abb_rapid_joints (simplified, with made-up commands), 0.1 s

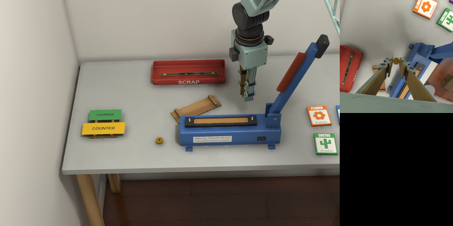R joints 62 43 108 -2 29 -77, 379 -661 115, -1 -1 -100, -29 96 -1, 25. Torso joints 165. Base. Camera 553 740 1486, 5 -69 -72, -100 -1 -5
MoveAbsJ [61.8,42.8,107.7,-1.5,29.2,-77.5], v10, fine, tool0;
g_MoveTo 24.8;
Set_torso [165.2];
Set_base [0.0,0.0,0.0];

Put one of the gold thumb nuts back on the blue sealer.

MoveAbsJ [61.5,41.3,108.9,-1.6,29.6,-93.5], v150, fine, tool0;
g_MoveTo 19.2;
Set_base [-0.2,-0.1,0.0];
